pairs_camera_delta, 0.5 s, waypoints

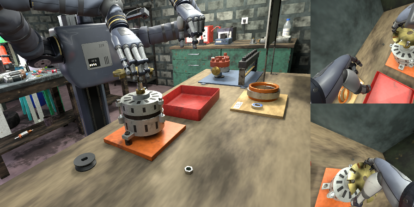R -54 -89 576, 11 93 34, 44 26 -86, 96, tips 14 -17 120, 21 109 122, 4 107 124, -13 105 122, -28 104 102. L 116 -207 681, 9 92 37, -40 -31 86, 45, tips 15 -6 125, 15 -87 125, 6 -44 74, -10 -40 66, -21 -39 60. Camera 345, -9 -92 -37

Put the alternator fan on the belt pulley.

R: position x=-78 y=+39 z=-50 rotation rx=-0.1 ry=-2.1 rz=-0.8 grip=-1 thumb thumb_x=-1 thumb_y=+5 thumb_z=+1 index index_x=-2 index_y=-6 index_z=+2 middle middle_x=+1 middle_y=-6 middle_z=+1 ring ring_x=+1 ring_y=-5 ring_z=+1 little little_x=+0 little_y=+0 little_z=+0 | L: position x=-1 y=+0 z=-1 rotation rx=+0.0 ry=+0.0 rz=-0.1 thumb thumb_x=+0 thumb_y=+0 thumb_z=+0 index index_x=+0 index_y=+0 index_z=+0 middle middle_x=+0 middle_y=+0 middle_z=+0 ring ring_x=+0 ring_y=-1 ring_z=+0 little little_x=+1 little_y=+0 little_z=+0
